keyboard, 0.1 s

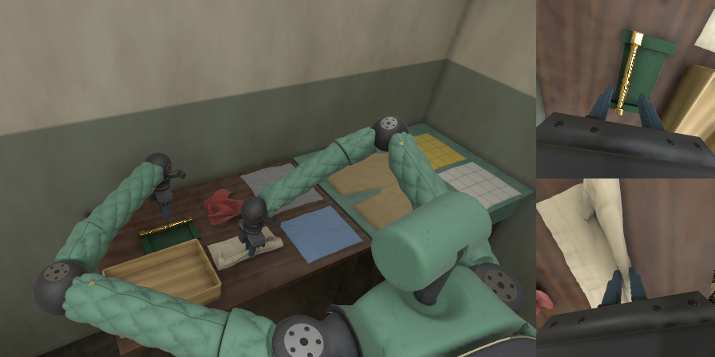R 12 1041 901, -3 100 5, 48 5 -87, 15. L -308 967 1002, 0 100 0, 49 0 -87, 44. Camera 1073, 5 62 79, 100 -7 0

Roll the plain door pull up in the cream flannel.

R> a1 w1 k4 l2 x6
